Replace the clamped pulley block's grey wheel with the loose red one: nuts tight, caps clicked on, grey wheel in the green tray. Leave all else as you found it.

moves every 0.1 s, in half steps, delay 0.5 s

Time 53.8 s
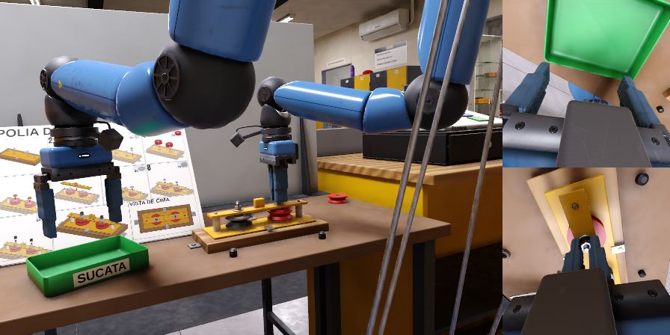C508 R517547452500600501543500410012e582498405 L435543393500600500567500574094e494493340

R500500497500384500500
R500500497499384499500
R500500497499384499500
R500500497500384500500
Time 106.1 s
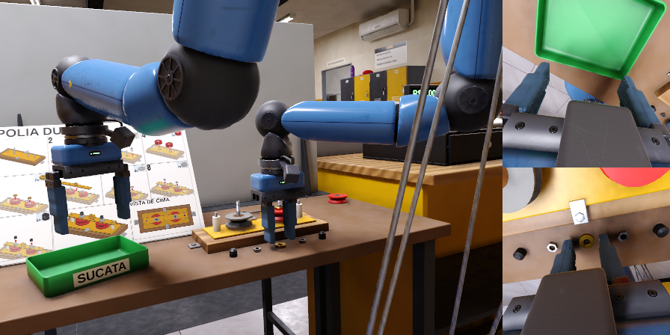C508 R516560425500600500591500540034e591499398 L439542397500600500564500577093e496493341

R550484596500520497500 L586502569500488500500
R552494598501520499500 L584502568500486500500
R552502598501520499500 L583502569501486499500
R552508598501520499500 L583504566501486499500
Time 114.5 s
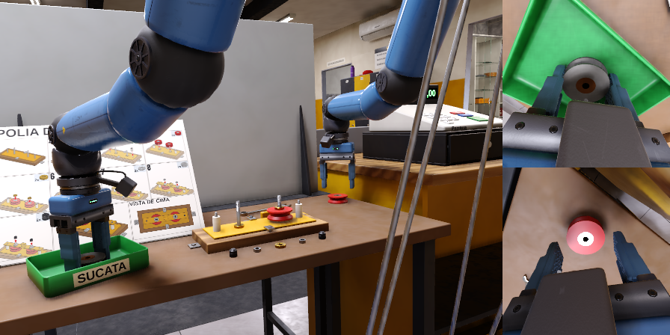C508 R566555521500600500593500464070e583486443 L430564403500600500536500593056e486487350

R499514499
R499530499
R499538499
R499538499
R499528499
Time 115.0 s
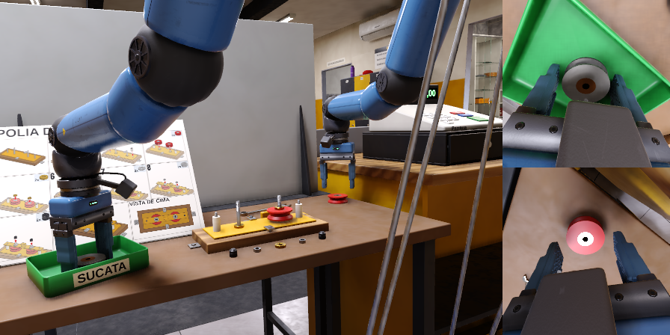C508 R566555521500600500593500464070e583486443 L430564403500600500536500593070e486486350

R499516499
R499506499
hold
hold
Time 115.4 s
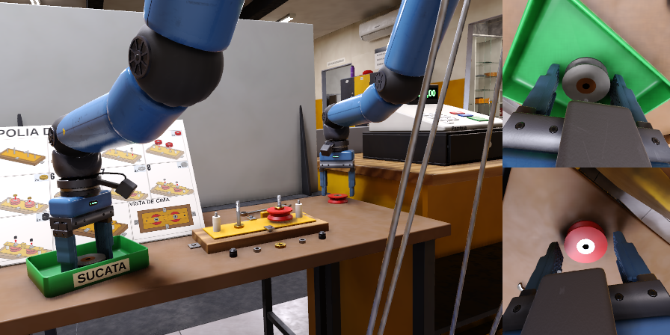C508 R566562521500600500593500464070e582486444 L430564403500600500536500593070e486486350

R500500500500500500460
R500500500500500500460
R500500500500500500460
R501498499500500500460
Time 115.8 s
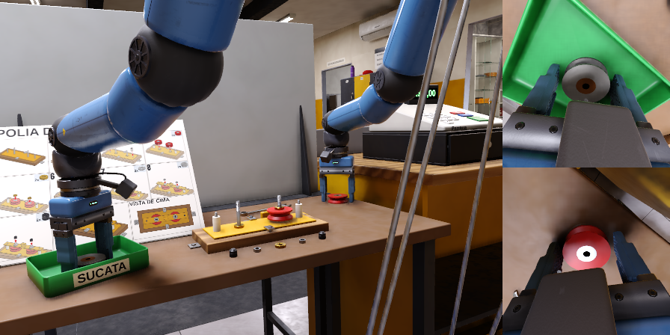C508 R565565520500600500593500464070e582485445 L430564403500600500536500593070e486486350

R501498499500500500460
R500500500500500500490
R500500500500500500490
R500498500500500500490
hold
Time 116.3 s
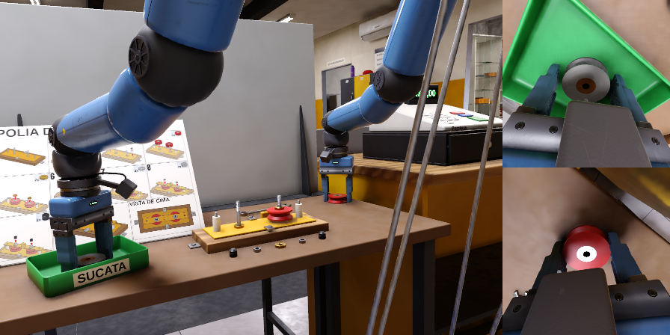C508 R565565521500600500593500464058e582485445 L430564403500600500536500593070e486486350

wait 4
R500492500 L500484500
R497484497 L500468500
R489474485 L501458499
R476466470 L501450499
R458464454 L500440500
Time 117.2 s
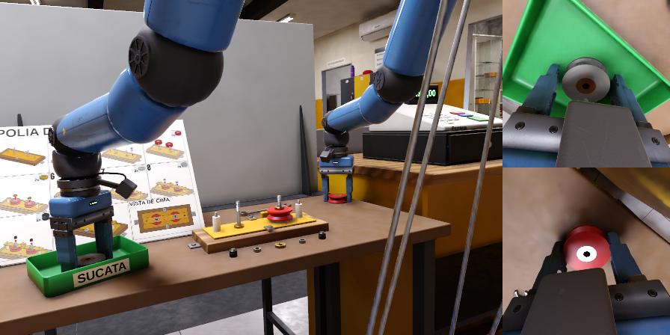C508 R565565520500600500593500464057e582485445 L430564403500600500536500593070e486486350

R444466439 L499436499
R438470431 L500446497
R437472427 L500462500
R435474426 L500480500
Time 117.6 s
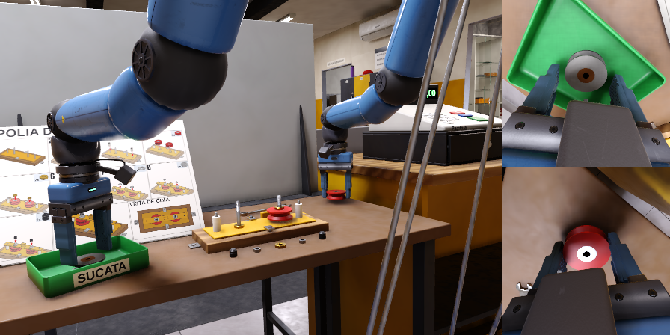C508 R563560519500600500593500464057e582486443 L430557403500600500536500593070e487487349

R434476427 L500492500
R434478427
R434480427
R432482426
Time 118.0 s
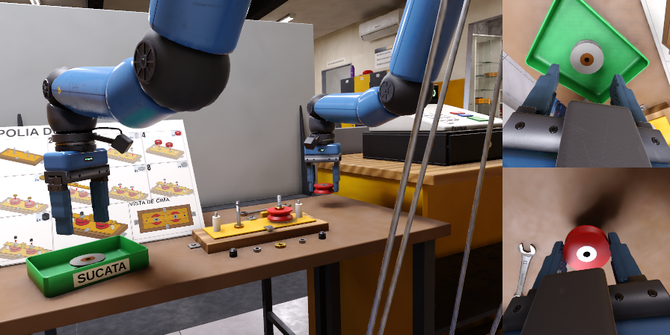C508 R551553505501600501593500464057e580492432 L430544403500600500536500593070e488488348

R432482426
R434484424
R432484426
R432486426
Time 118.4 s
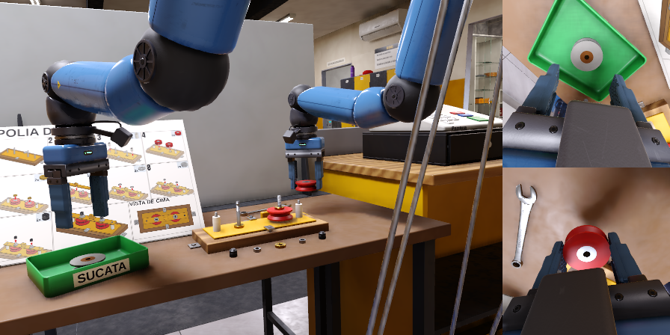C508 R536548488501600500593500464057e579495421 L430543403500600500536500593070e488488348

R432488426
R432490426
R434492427
R438494431
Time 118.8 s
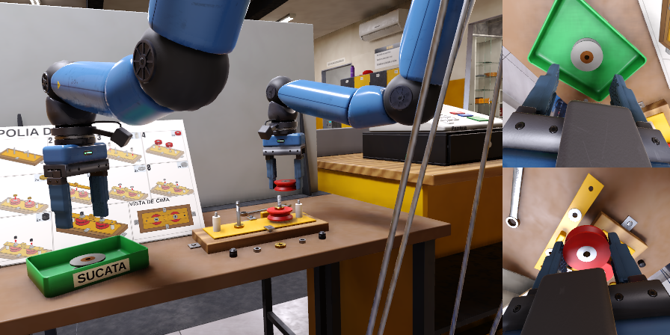C508 R521544472501600500593499464057e577496415 L430543403500600500536500593070e488488348

R446498441
R458502454
R471502469
R485500484
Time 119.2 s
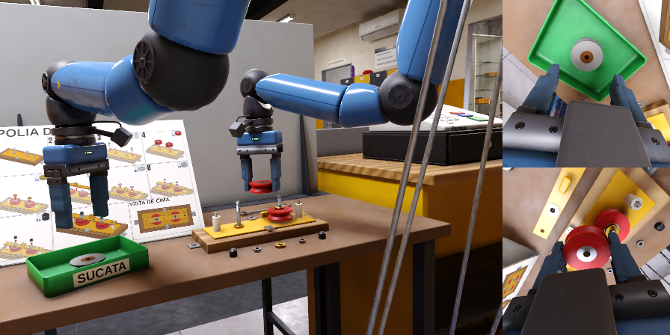C508 R506542455501600500593499464057e573496411 L430543403500600500536500593070e488488348

hold
hold
hold
R503506500
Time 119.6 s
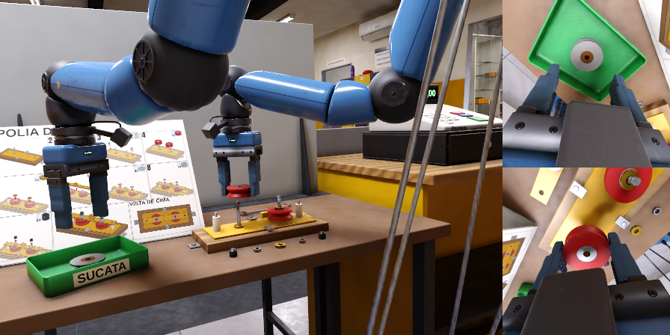C508 R496542443501600500593500464057e567495409 L430543403500600500536500593070e488488348

R503512500
R500516500
R500516500
R500510500
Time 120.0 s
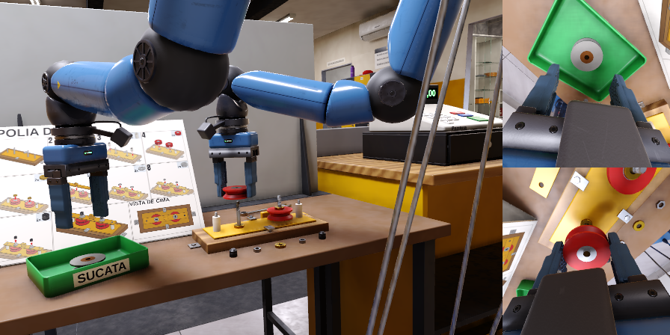C508 R494542442500600500593500464057e566495409 L430543403500600500536500593070e488488348

hold
hold
hold
R501508499
